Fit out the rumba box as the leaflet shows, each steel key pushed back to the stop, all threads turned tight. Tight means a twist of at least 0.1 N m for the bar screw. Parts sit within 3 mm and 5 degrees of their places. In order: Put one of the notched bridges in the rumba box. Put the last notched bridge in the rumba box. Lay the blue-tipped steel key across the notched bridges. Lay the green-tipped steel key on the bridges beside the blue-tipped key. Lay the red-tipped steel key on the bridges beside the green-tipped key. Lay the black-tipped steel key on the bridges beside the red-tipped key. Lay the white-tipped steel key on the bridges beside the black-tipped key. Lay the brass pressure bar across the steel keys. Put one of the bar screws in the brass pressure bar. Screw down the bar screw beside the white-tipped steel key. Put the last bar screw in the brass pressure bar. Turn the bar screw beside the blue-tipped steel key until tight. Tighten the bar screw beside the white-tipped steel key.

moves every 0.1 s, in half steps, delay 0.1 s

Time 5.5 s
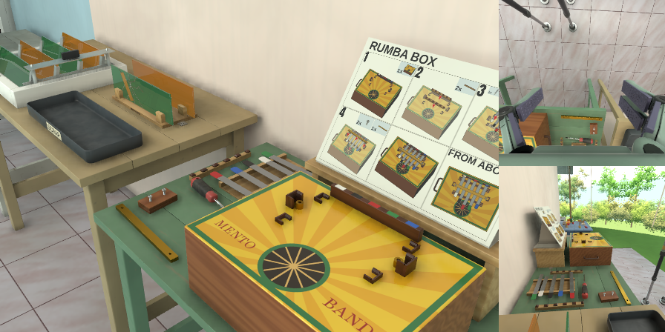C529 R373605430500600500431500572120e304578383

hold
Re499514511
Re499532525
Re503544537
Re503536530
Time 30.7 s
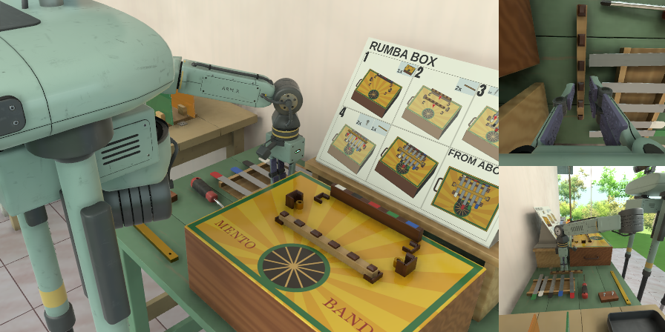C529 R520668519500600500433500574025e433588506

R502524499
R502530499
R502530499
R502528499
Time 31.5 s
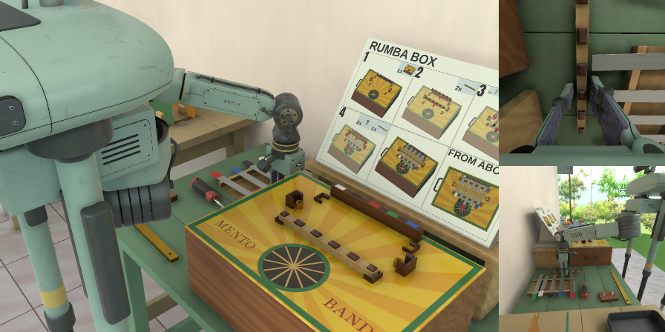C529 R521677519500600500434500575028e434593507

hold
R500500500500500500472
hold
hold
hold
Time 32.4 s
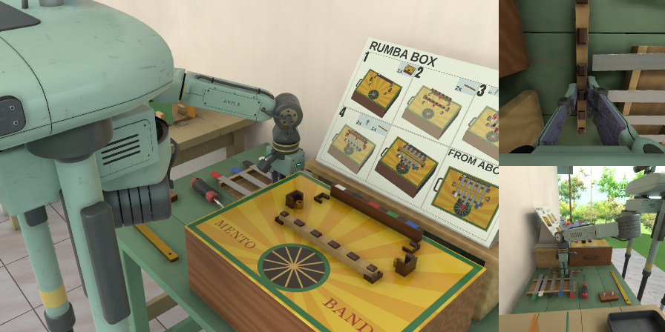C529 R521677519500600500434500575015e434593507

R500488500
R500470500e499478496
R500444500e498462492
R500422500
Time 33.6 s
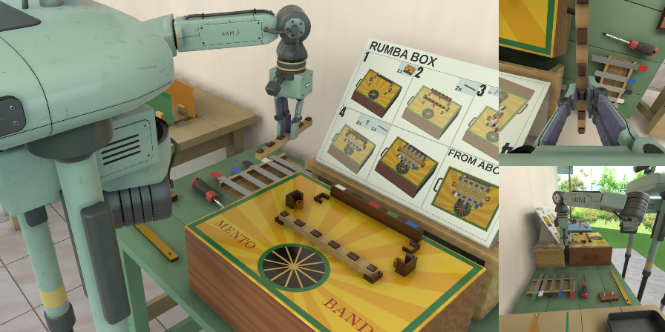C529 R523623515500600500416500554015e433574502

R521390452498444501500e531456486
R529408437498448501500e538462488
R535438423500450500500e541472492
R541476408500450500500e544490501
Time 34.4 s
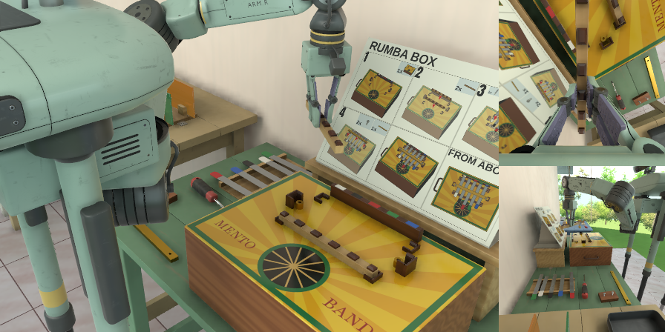C529 R537604482499600501402499479015e450564500

R547558394499444498500e569508500
R547558394498446499500e577510498
R541558408498456499500e572512495
R535560423498468499500
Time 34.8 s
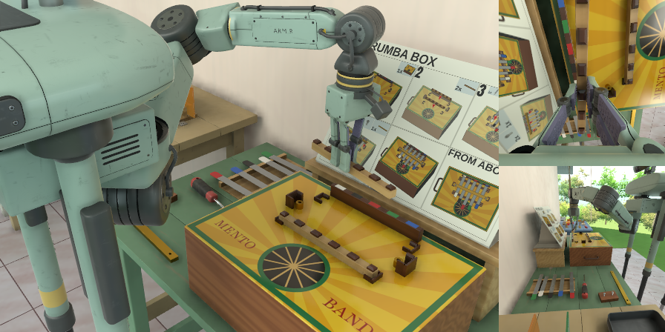C529 R547616460499600500418500443015e465567500

R524556447499482498500
R512550471500492500500
R506536492
R502516499
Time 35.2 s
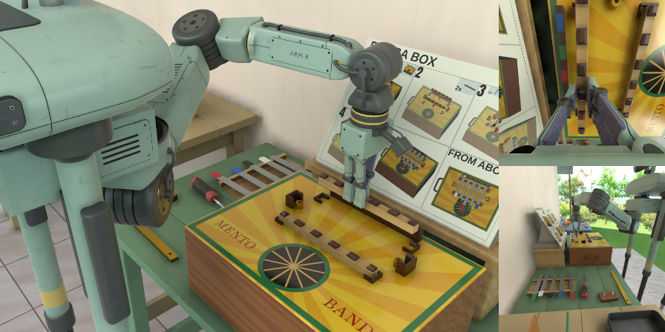C529 R552628450499600501425500434015e476569499

hold
hold
hold
hold
R501514502
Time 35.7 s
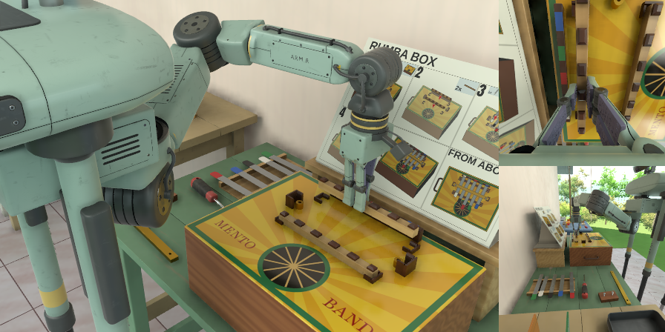C529 R552629450500600500425500434015e476570499

R503528503
R503532503
R500528500499500498500
R500522500
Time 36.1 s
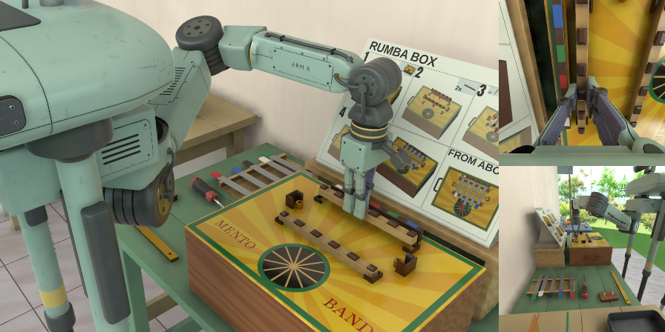C529 R552634451500600500425500434015e477572500

R500516500
R500510500
hold
hold
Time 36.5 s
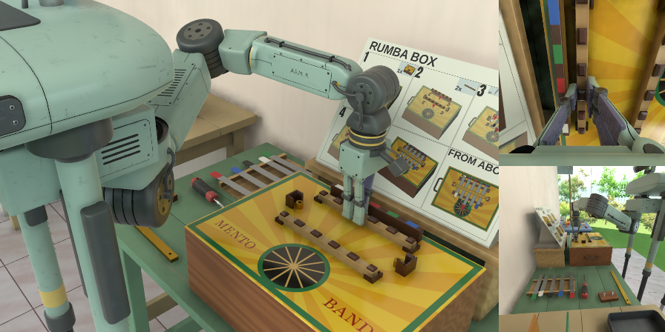C529 R552637450500600500425500434015e477574501

R500502500500500500510
R500502500500500500504
hold
hold
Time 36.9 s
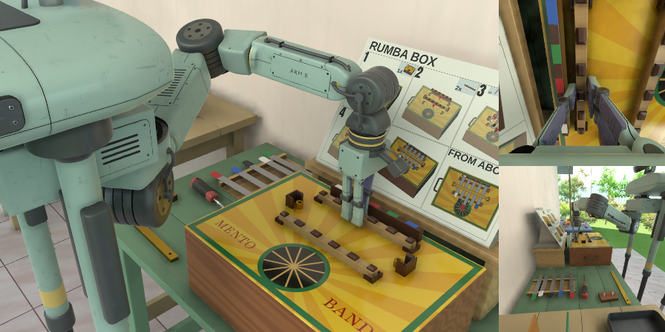C529 R552637450500600500425500434019e477574501

R502490501e497490497
R502474501e496482493
R501456502
R497446505
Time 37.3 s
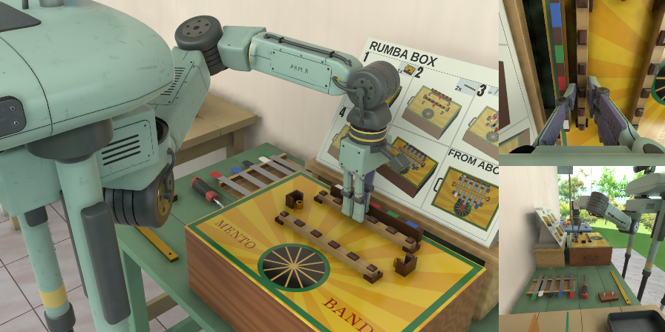C529 R552634450500600500425500434019e476572500

R489446518
R476452539
R461466564
R447480587e417508517
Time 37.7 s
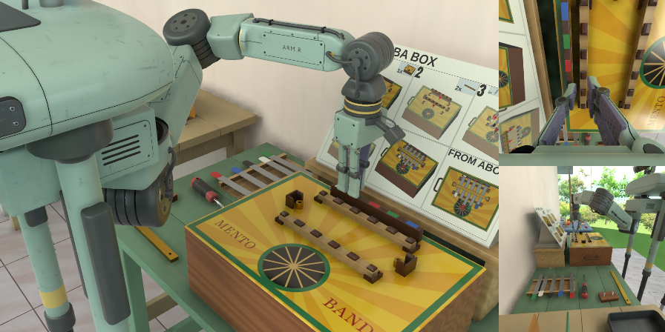C529 R548623456501600500425501434019e471569500

R440494600e407518518
R439504602e408524513
R438512605e411530510
R439518602e418532506
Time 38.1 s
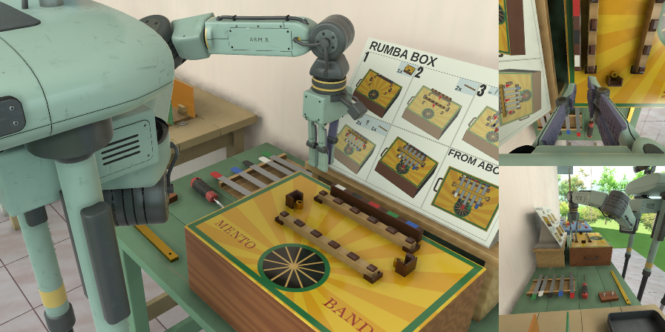C529 R536622477501600500425500434019e452572504

R440524604e423534502
R441530603e431536500
R445536600e439536498
R448544599e447538497
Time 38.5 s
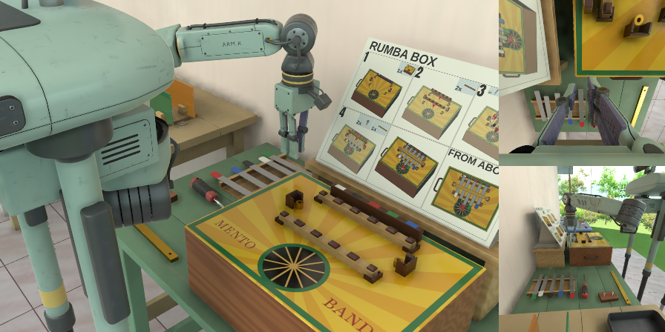C529 R523627499500600500425500434019e435580504

R452550596e455538497
R454558597e461538497
R457564592e472536498
R459570592e477540499
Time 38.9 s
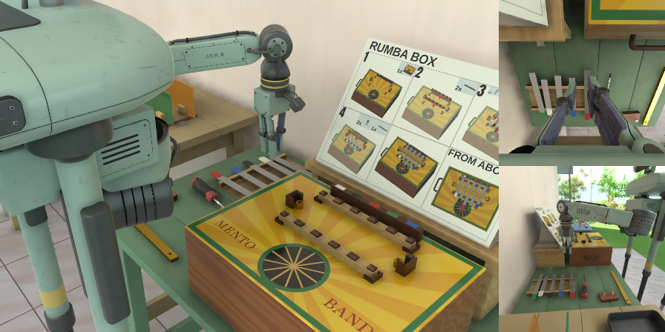C529 R513638519500600499425500434019e425588504

R461576587e484544501
R466582581e488546502
R473580569e497540503
R482576549e496536501
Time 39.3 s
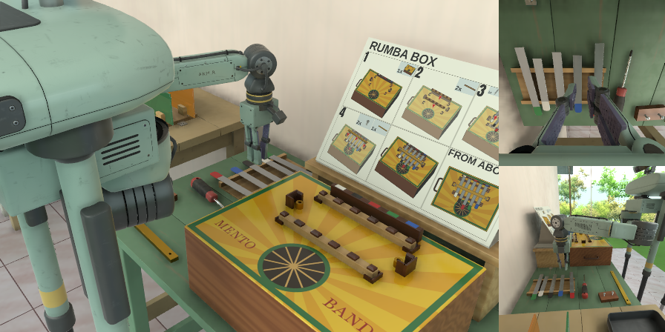C529 R504655538500600499425500434019e421598504

R490564528
R497548511
R501530502
R502512499
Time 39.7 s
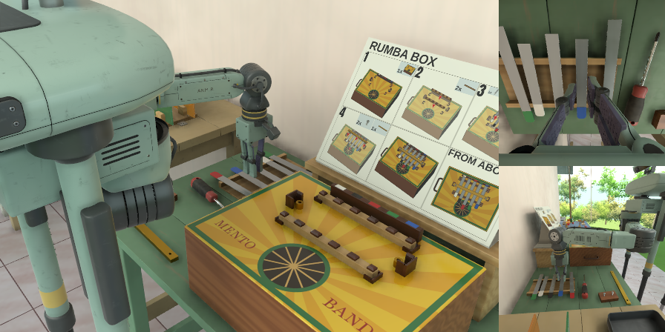C529 R502667543500600500425500434019e421605504

hold
R500500500
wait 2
R502512499500498500510
R501524498
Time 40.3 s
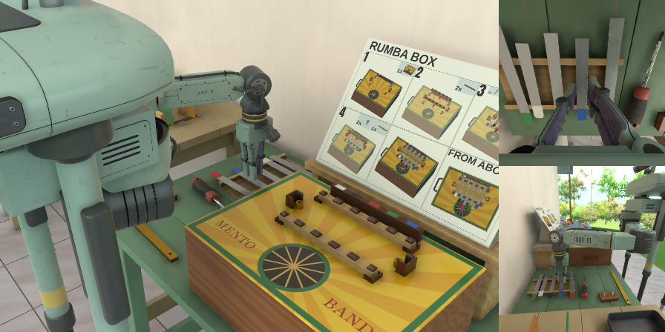C529 R502668543500600500425500434019e421606504

R501530498
R500526500
R500514500
R500504500
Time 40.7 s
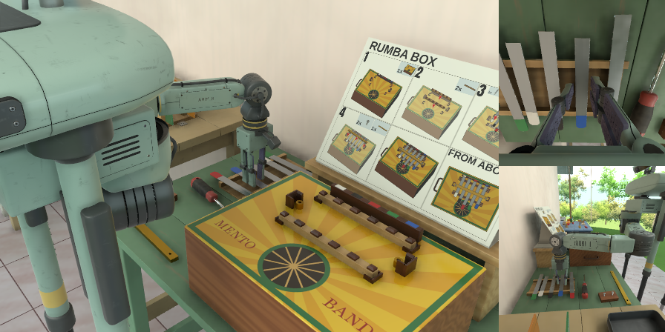C529 R502673543500600500426500433029e421609504

hold
hold
R500500500500500500471
hold
hold
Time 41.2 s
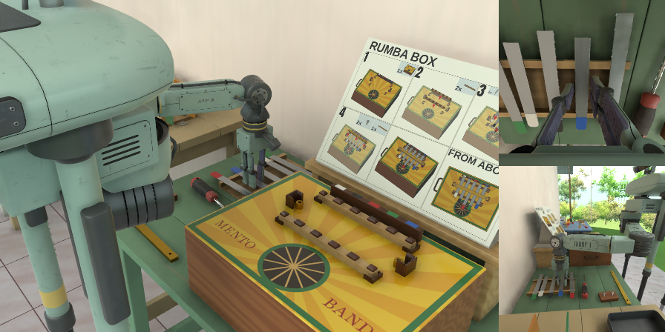C529 R502674543500600500426500433026e421609504

hold
hold
hold
hold
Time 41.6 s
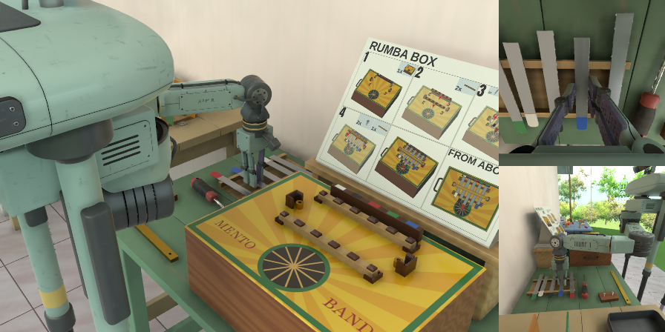C529 R502674543500600500426500433021e421609504

hold
R500488500
R499468498500502500500e498478501
R501444489500508500500e498464499
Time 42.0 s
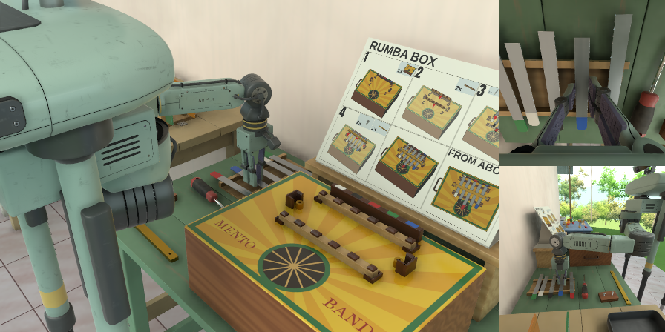C529 R502672543500600500425500433021e421609504

R503426474500518500500e493458496
R502424460500532500500
R503426449498550501500
R505436446498560501500
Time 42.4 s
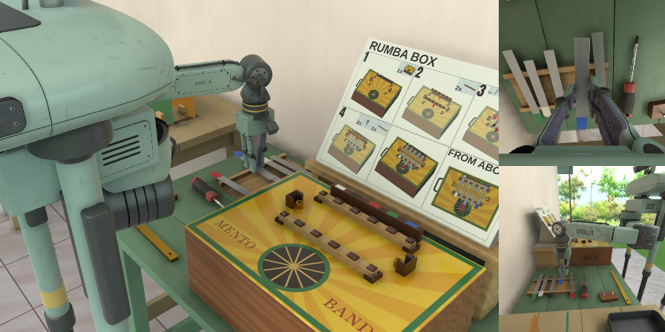C529 R503657536500600501415501448021e419601503

R505448448498562501500e492474494
R504456451500562500500
R504460451500564500500
R503460449498566501500
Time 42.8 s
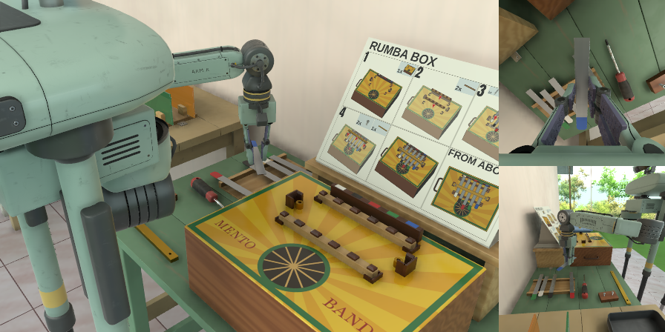C529 R504646525500600501400500491021e417596502

R503462449498566501500
R505464448500564500500e499486498
R505464446500562500500e500464494
R507464446500562500500e502454491
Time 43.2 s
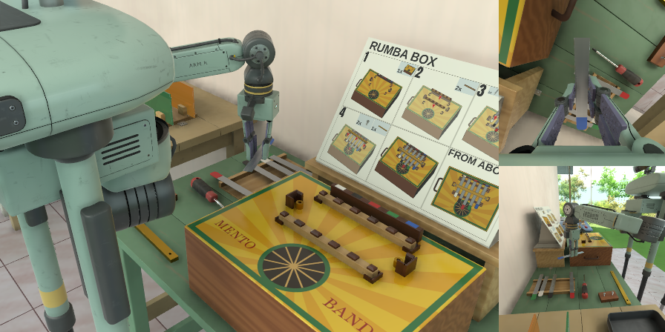C529 R505638514500600501408500539021e416594501

R508466445498564501500e505470496
R512468444498566501500e509484502
R515470445500564500500e511466497
R517472445500564500500e516464497
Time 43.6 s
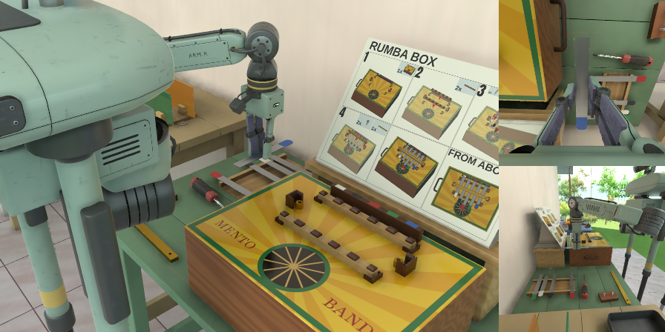C529 R507631502500600500436500577021e417587500

R518472442498564501500
R521474444498564501500
R523476445500564500500
R526478446500562500500e533482507
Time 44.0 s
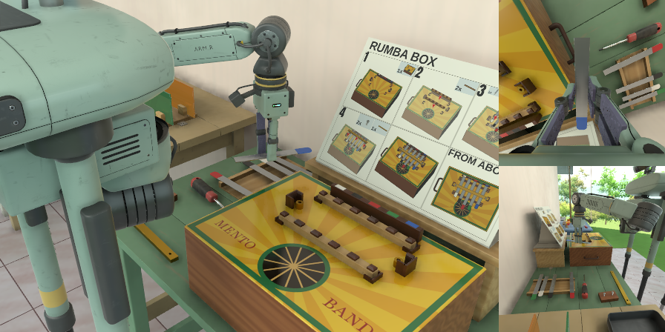C529 R511625490500600500479500598021e422583501

R526480446500562500500e529464500
R527482444500564500500e542480506
R529484445498564499500e550498512
R532486446498564501500
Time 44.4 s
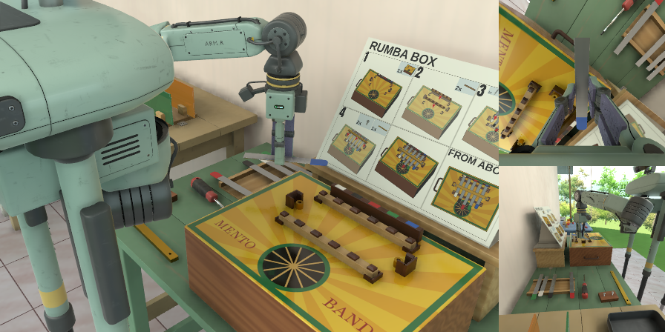C529 R517621478500600501525499597021e431579503

R534486446500564500500
R534488446500562500500
R534488448500562500500e563500508
R536490447498564501500e553474496
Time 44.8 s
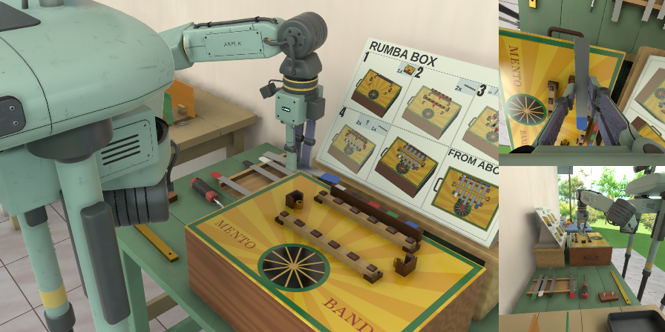C529 R524618467500600500567500575021e444580506

R538490447498564499500e555476494
R537492449499562498500e564494497
R539494449499564498500e571508499
R541496448500566500500e578510495
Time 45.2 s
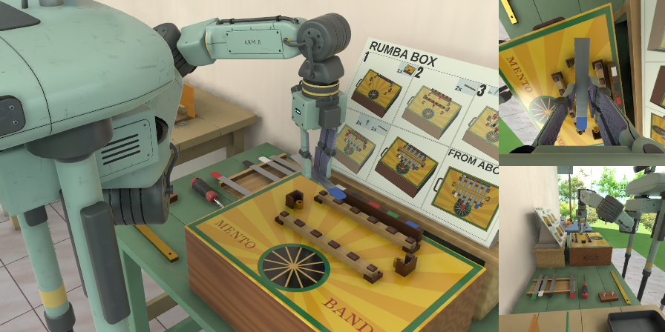C529 R532616456500600500593500536021e457577505

R539496450500564500500e577510491
R539496450500562500500e574512490
R541498448499564498500e566496482
R539502449499564498500e556482477
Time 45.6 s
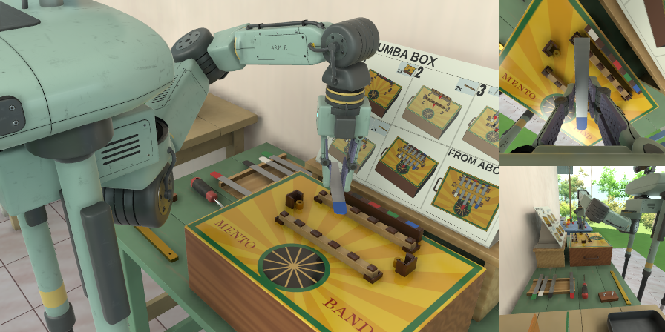C529 R541616445499600500599501488021e474579503

R539502449499564498500e560490476
R542506446499562498500e570510477
R547514440500560500500e577518472
R546526438500552500500e576520469
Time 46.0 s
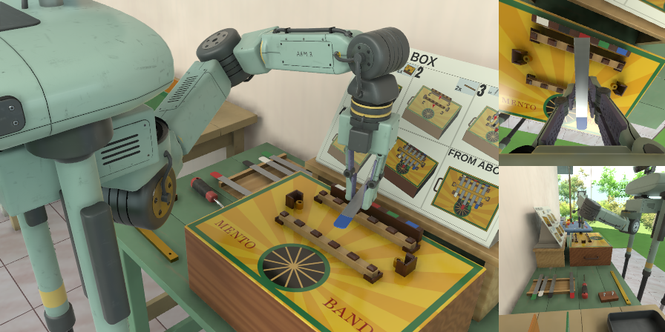C529 R549617433500600500583500445021e488578498

R543542443499538498500e566522470
R532550459499524498500
R515548481
R505534494498504499500
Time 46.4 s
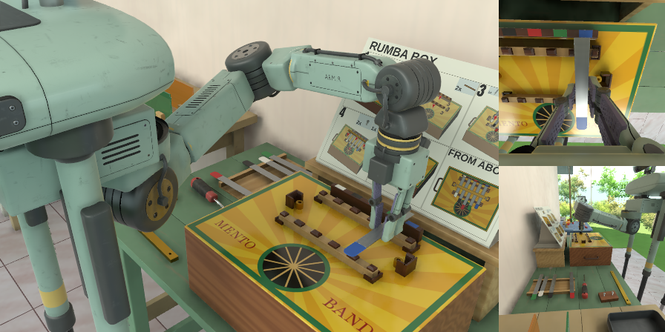C529 R557626423500600500567501426021e502582492

R500514500
R500504500500500500500
hold
hold
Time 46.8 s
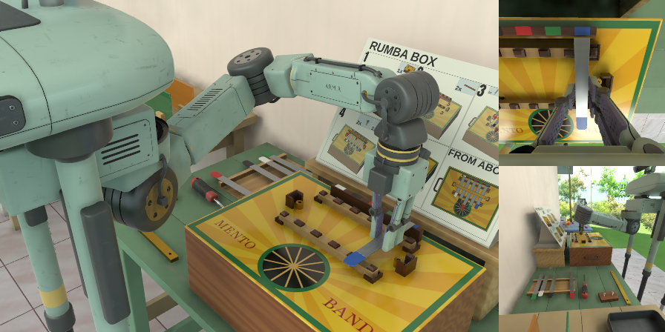C529 R558629423500600500566500425021e503585493

hold
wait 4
R500512500
R499522498
R500526500
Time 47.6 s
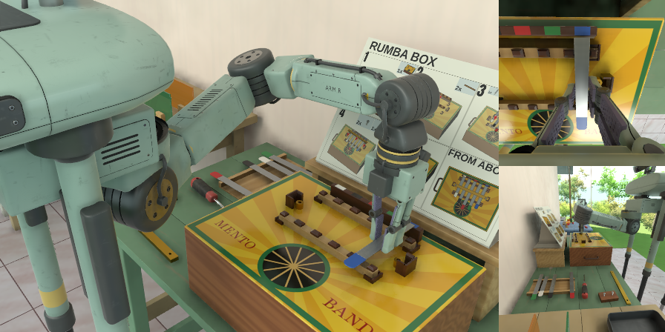C529 R558631422500600500566500425021e503586493

R501522502e499506502
R503512503
R506504505
hold
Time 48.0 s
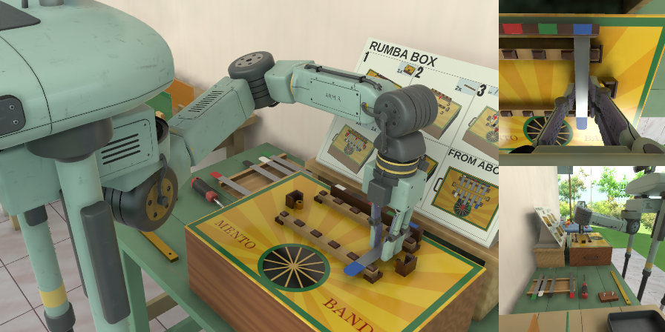C529 R558634423500600500566500425021e503587493

hold
R502500501500500500510
R502500501500500500508
hold
hold
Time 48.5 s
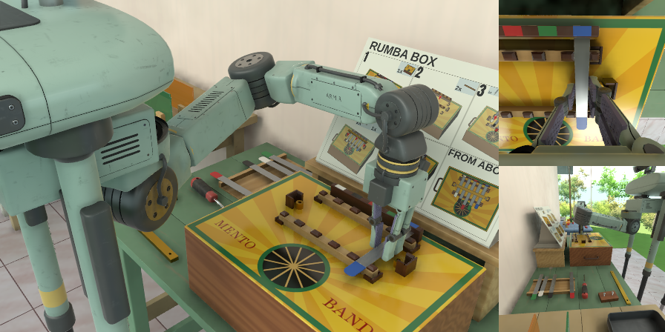C529 R558634423500600500566500425025e503587493

R500496500
R500480500
R499462502500498500500
R490448516500494500500
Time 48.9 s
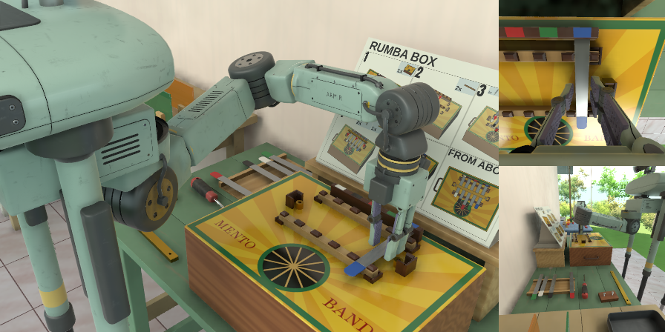C529 R559633423500600500566500425029e503587493

R483444534500486500500e464468513
R474452558500472500500
R468464572500456500500
R466480573500446500500
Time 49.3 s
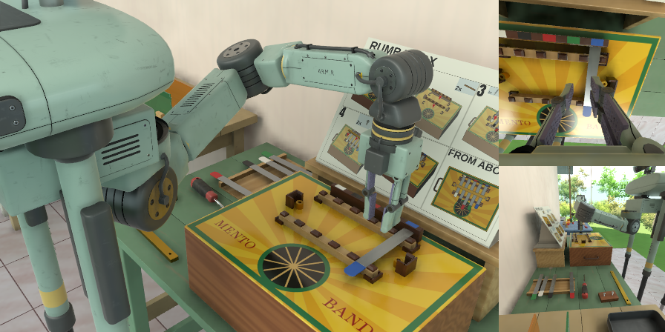C529 R555622430500600500574500433029e496581496

R466490569501440502500e428482524
R471494563501438502500e431480519
R473496563501436502500e432482516
R472500561500436500500e435486513
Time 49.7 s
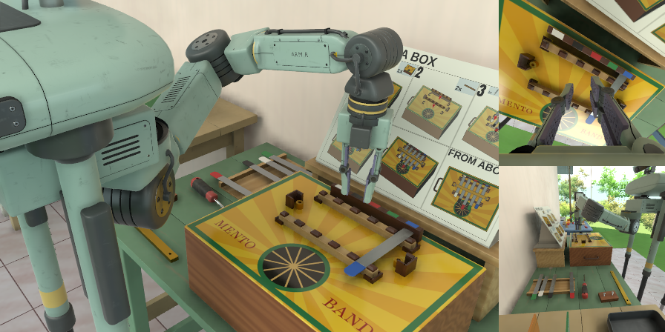C529 R548619445500600500596500470029e480578502

R471502563500436500500e433490512
R472502561501438502500e437486506
R472504559501438502500
R472504559500438500500
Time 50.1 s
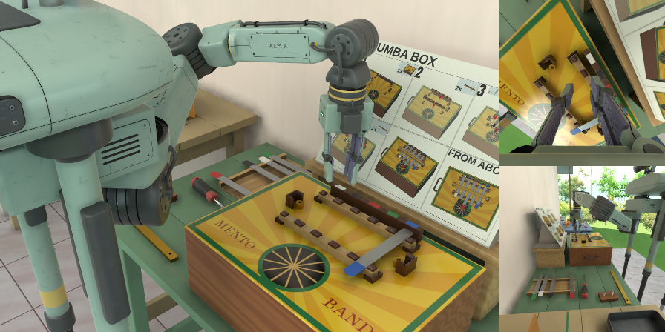C529 R542619458500600500598500517029e466576504

R472504561500436500500e439490500
R473506563501436502500e443486496
R474506560501436502500e444484494
R475508562500436500500
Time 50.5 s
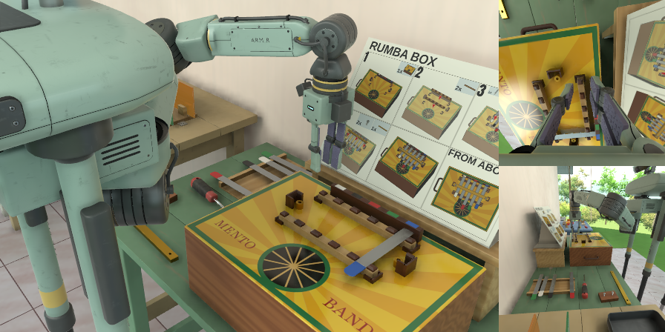C529 R536620471500600500580500560029e453574504

R475508562502436499500
R477508561502438499500e457488490
R477508561500438500500e462494493
R477510563500436500500e470518503
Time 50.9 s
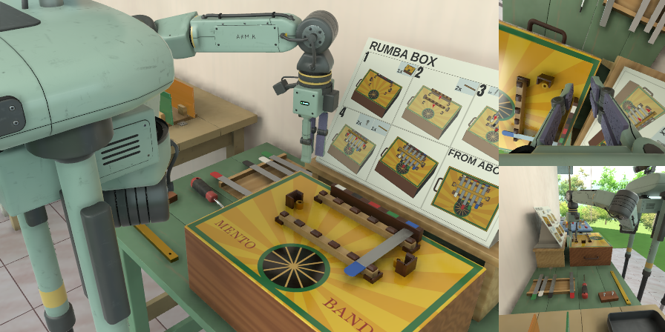C529 R531622484500600500544500590029e443572503

R479512563500436500500e475524506
R481514562501436502500e477508499
R481514562501438502500e477494492
R484514563500438500500e481490491
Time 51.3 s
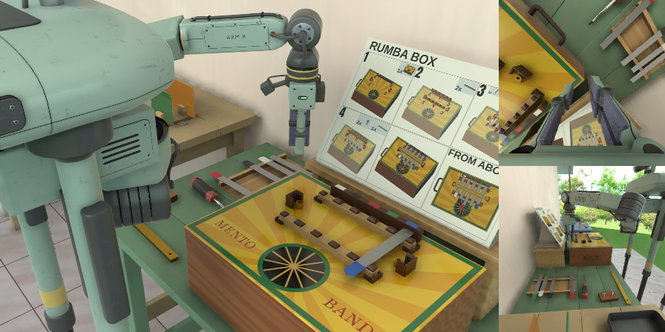C529 R526624498500600499498501600029e437575503

R486516563500436500500
R487518562502436499500
R487518562502438501500e494526508
R490520564500436500500e499530511
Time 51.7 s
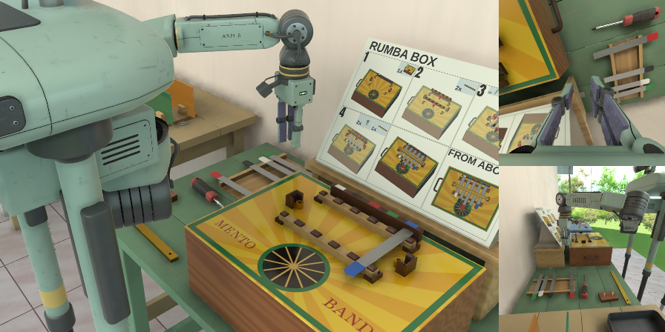C529 R523628511500600500453500588029e433574501

R494524562500436500500
R496524564502436499500
R500524561502438499500
R501528560500438500500e514502504
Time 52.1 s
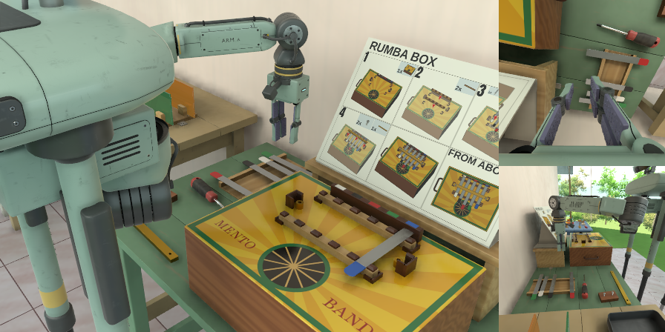C529 R521632525500600500417500556029e434578503

R503530560500436500500
R505530559502436501500
R509530558502438499500
R511532557502438499500e530510508
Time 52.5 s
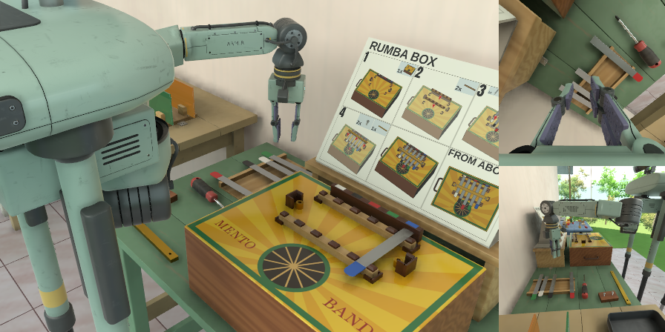C529 R522638537500600500401500513029e438580505

R509534556500436500500e529508506
R509538556500436500500
R509542558502438499500
R510552562502440499500
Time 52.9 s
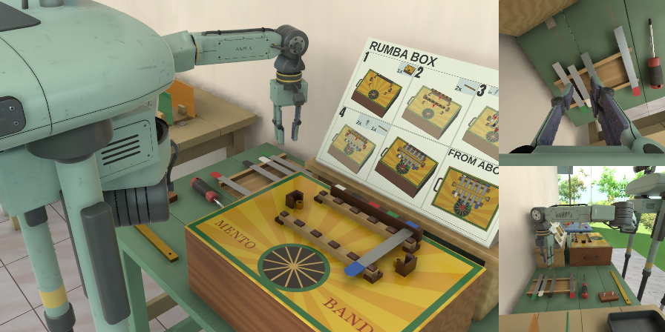C529 R524646550500600499406500467029e445583507

R511560564502446499500
R510570555500460500500e542540508
R508566539500478500500e533532505
R503544522502490499500e516522504
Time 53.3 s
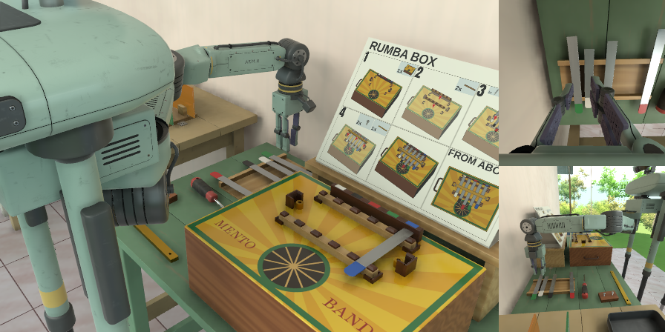C529 R526658562500600499425499434029e453591509

Re501508502
hold
hold
R502516499
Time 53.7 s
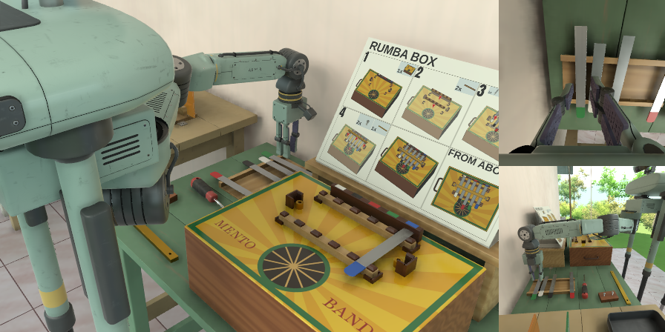C529 R526664565500600500428500430029e455594509

R502530499
R500526500
hold
hold
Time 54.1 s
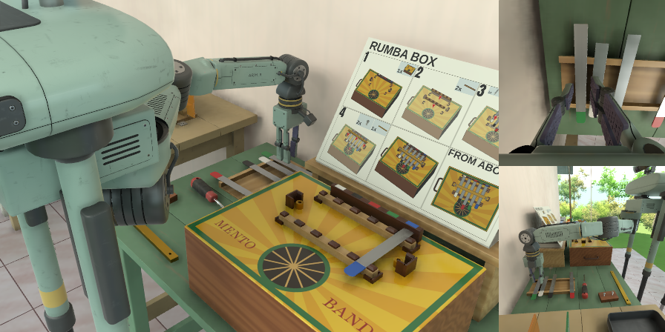C529 R526668565500600500428500431029e456596510

hold
hold
R504512499501498502478
R504522499
R504526499500500500500
